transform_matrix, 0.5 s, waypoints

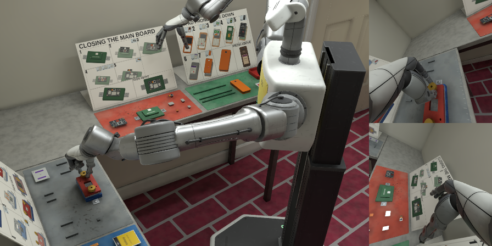R 483 -474 241, 0 0 -100, 100 0 0, 104, tips 9 -10 133, 25 112 135, 7 113 135, -11 113 131. L 725 167 50, 0 0 -100, -88 48 0, 10, tips 16 -33 134, 16 -69 135, 7 -49 68, -11 -46 60. Base. Camera 278 1295 1096, 7 -81 -58, -100 -9 1
right matrix: 0.000 1.000 -0.002 0.483 1.000 0.000 0.002 -0.474 0.002 -0.002 -1.000 0.241; gripper: 0.104; thumb: 0.009 -0.010 0.133; index: 0.025 0.112 0.135; middle: 0.007 0.113 0.135; ring: -0.011 0.113 0.131
left matrix: -0.480 -0.877 -0.001 0.725 -0.877 0.480 0.001 0.167 0.000 0.001 -1.000 0.050; gripper: 0.010; thumb: 0.016 -0.033 0.134; index: 0.016 -0.069 0.135; middle: 0.007 -0.049 0.068; ring: -0.011 -0.046 0.060
base: 0.000 0.000 0.000

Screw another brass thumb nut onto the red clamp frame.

right matrix: 0.000 1.000 -0.003 0.483 1.000 0.000 0.001 -0.475 0.001 -0.003 -1.000 0.241
left matrix: -0.092 -0.996 -0.003 0.725 -0.996 0.092 0.004 0.167 -0.003 0.003 -1.000 0.050; gripper: 0.008; thumb: 0.016 -0.032 0.134; middle: 0.007 -0.048 0.068
